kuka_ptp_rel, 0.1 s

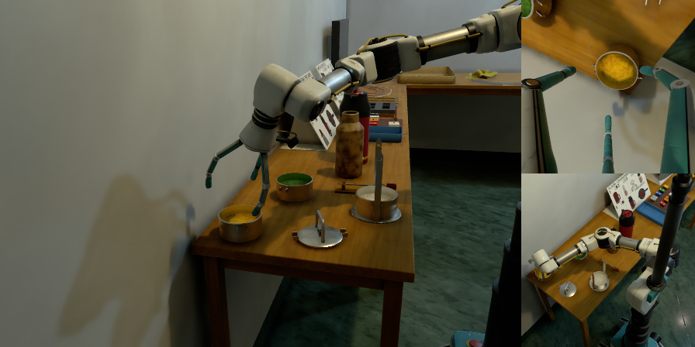R joints 79 -6 -93 67 53 -87 -6, 701 143 119, 40 -16 -90, 15 98 -11, 138, tips 0 -75 199, 65 38 200, -65 38 200. Torso joints 375. Camera 333 1051 523, 30 -89 -35, -95 -31 -4

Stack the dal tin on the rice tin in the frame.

PTP_REL {A1 -0.56, A2 -0.39, A3 0.18, A4 -1.51, A5 0.56, A6 0.81, A7 -0.96}
GRIP(138.1)
